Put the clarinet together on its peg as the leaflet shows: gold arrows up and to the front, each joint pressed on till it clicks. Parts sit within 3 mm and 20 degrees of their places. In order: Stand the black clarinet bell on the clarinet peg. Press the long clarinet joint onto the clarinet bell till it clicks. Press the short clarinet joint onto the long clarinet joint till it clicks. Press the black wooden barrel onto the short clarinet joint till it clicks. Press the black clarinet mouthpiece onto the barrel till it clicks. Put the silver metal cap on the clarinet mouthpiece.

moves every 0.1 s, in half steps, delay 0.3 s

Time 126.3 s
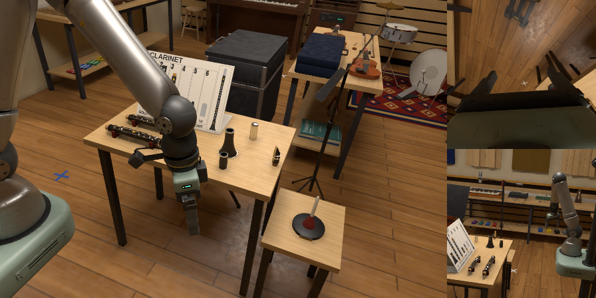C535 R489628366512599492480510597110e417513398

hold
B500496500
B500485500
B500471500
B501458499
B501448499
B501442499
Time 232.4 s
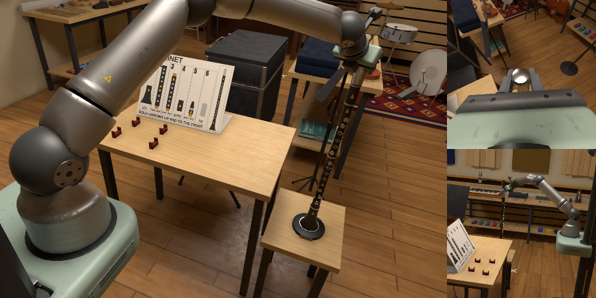C535 R608575462559558556569500427032e486527409

hold
hold
hold
R498500499
R496496495
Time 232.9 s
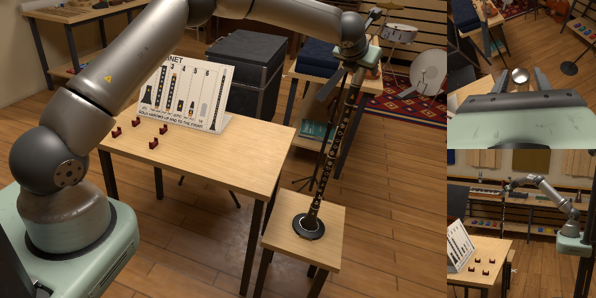C535 R608575462559558556569500427054e486527409

R489488491
R479478480
R470468472499500502503
R462460463
R456458457500500500510
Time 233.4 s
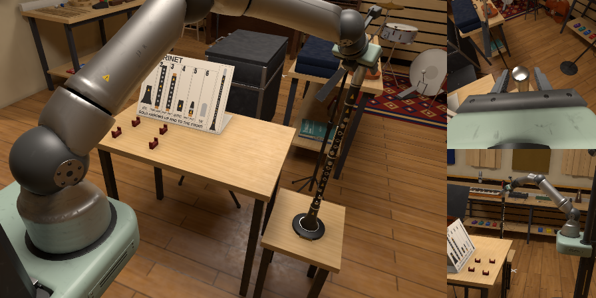C535 R606574460559558556569500427054e484525408

R447462449
R441470443500500500510
R442478446
R447484452499500502504
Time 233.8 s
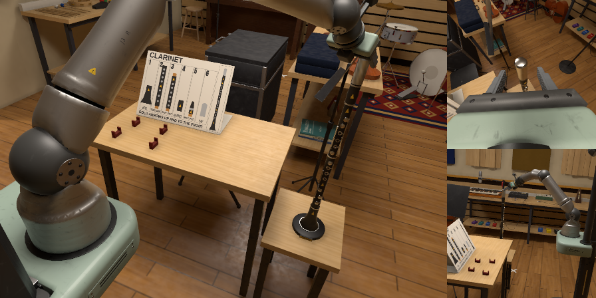C535 R597565452559558556568500427067e476515404

R463490464
R478494478
R492498490
R497500498
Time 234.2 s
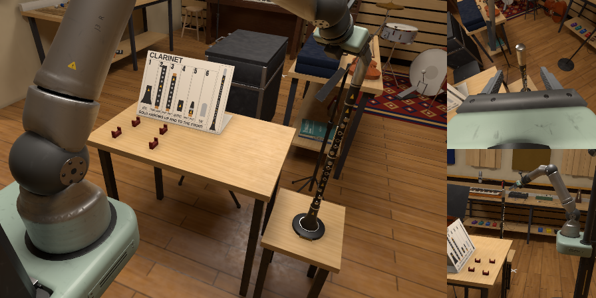C535 R584560440559558556568500427080e463502393

hold
hold
hold
hold
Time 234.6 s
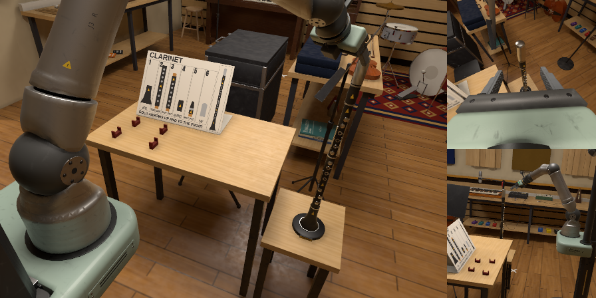C535 R583560438559558556569500427080e462501392

hold
hold
hold
hold
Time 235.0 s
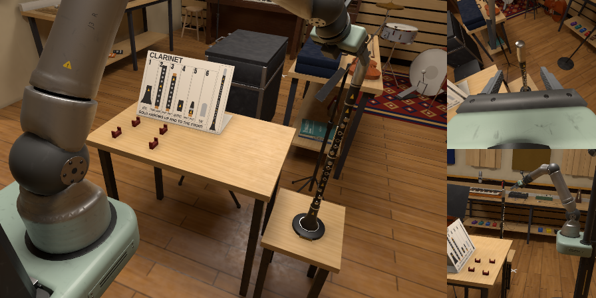C535 R583560438559558556568500427080e462501392

hold
hold
hold
hold
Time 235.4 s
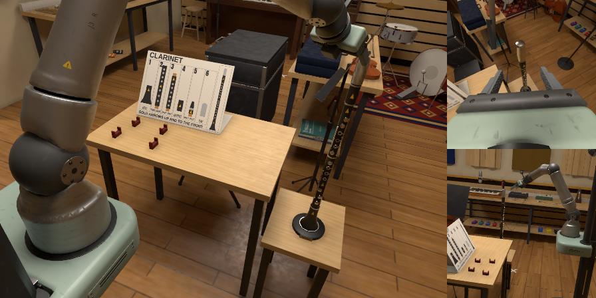C535 R583560438559558556568500427080e462501392

done
